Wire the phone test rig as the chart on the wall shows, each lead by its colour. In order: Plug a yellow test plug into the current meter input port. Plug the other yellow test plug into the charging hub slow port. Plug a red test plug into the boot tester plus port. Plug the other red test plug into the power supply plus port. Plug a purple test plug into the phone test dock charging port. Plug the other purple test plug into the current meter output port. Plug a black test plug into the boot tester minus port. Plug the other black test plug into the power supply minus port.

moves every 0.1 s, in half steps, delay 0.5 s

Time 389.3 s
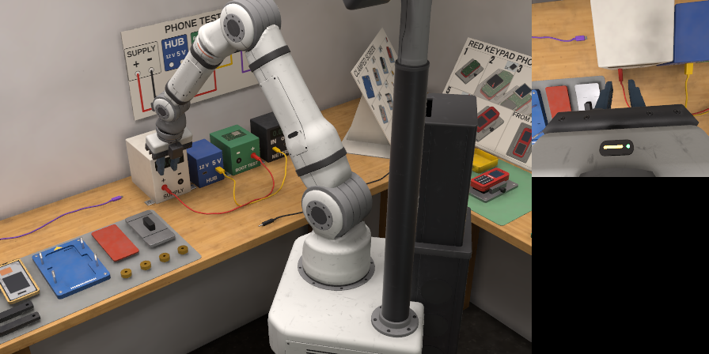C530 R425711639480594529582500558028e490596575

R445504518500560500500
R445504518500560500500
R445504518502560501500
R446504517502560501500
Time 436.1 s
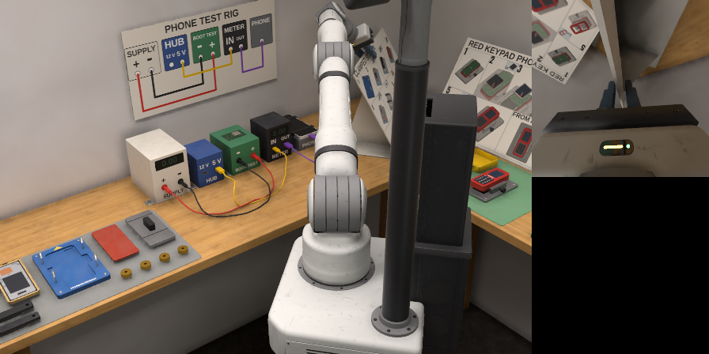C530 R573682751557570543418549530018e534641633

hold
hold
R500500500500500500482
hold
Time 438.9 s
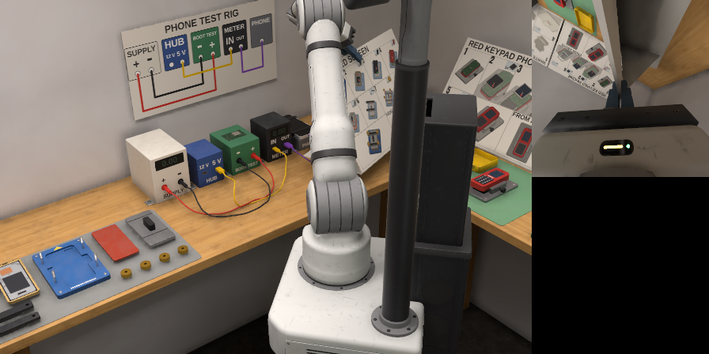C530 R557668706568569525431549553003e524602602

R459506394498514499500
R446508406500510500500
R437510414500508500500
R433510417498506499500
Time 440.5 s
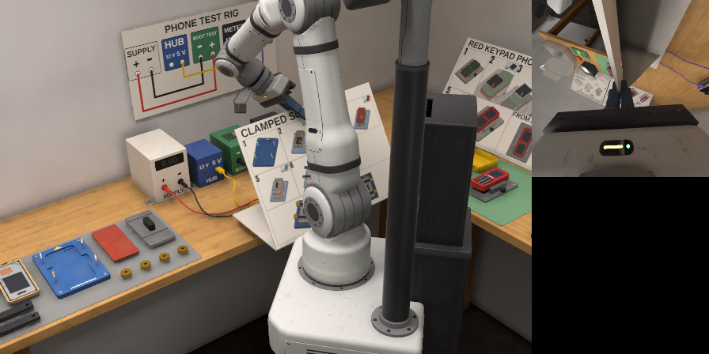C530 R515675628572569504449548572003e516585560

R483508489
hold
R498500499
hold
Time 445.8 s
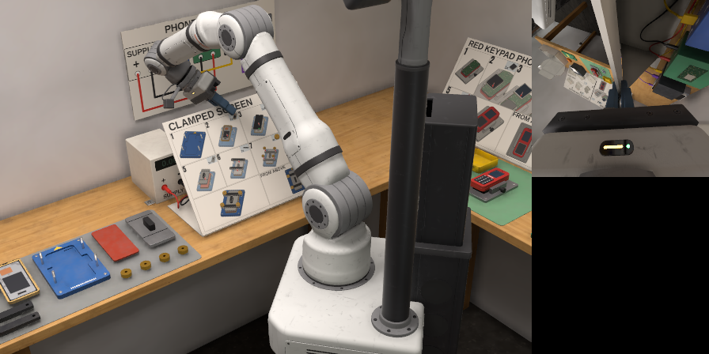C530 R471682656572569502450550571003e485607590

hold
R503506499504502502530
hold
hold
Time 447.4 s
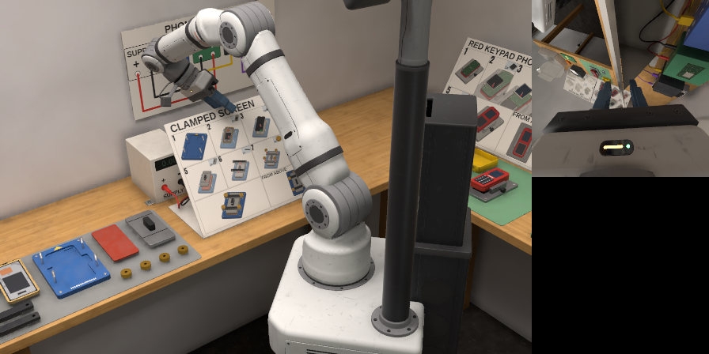C530 R468679654571570504449548572033e486605588

R500472500
hold
hold
hold
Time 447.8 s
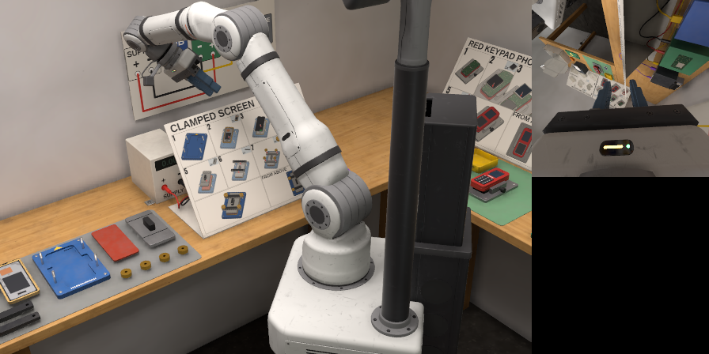C530 R460663654572570503449549571033e483606588

R491498479
R477492454
R463486426
R453484409
R448484402
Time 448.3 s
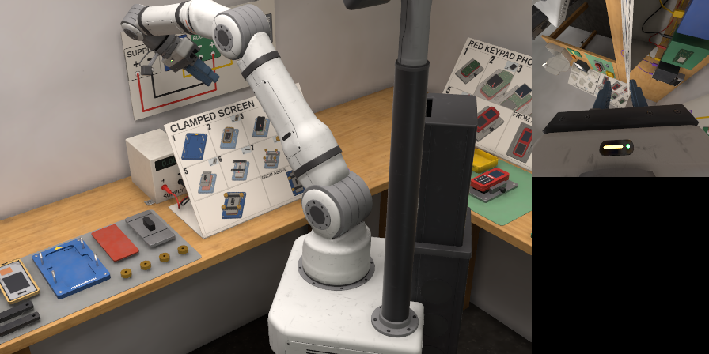C530 R460658654572570503450549571033e483606587

R451484406
R462488423
R473492445
R486494472
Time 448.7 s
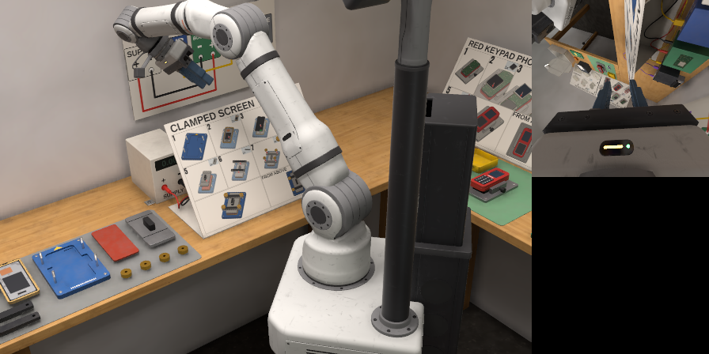C530 R455657645572570503449549571033e482604582

R494498490
hold
R500500500498500499500
hold
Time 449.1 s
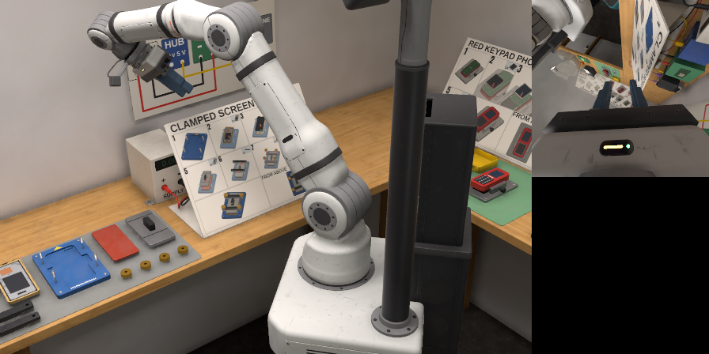C530 R445654626572570504449549571033e480601574

hold
R502500501
hold
hold
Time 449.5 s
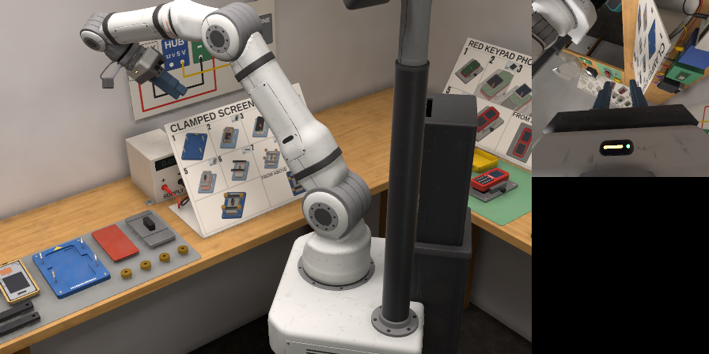C530 R443653623572570503449549571033e480601572

hold
hold
hold
hold
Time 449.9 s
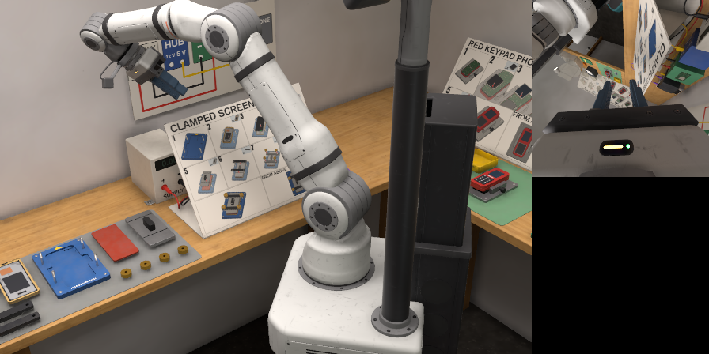C530 R443653623572569503450549571033e479601572

hold
hold
hold
hold
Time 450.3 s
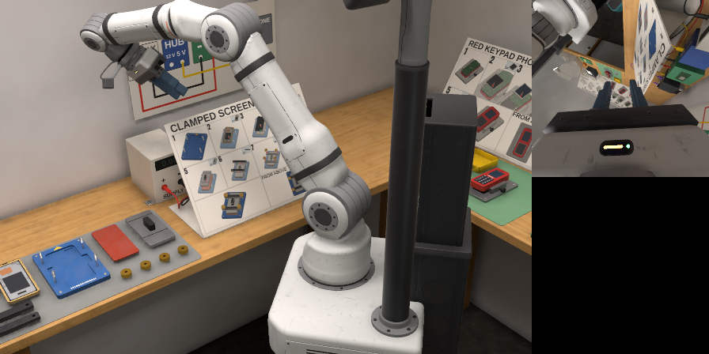C530 R443653623572569503450549571033e479601572

hold
hold
hold
hold
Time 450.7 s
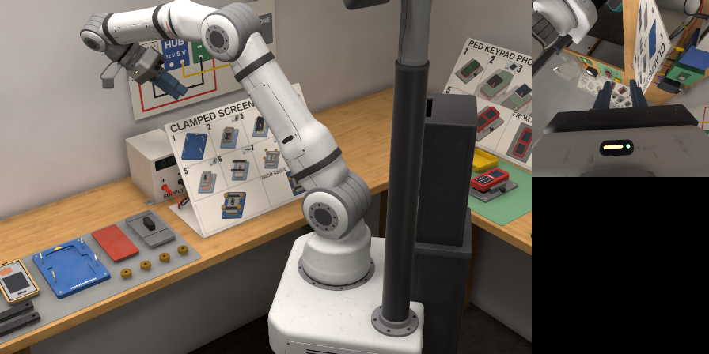C530 R443653623572569503450549571033e479601572

done
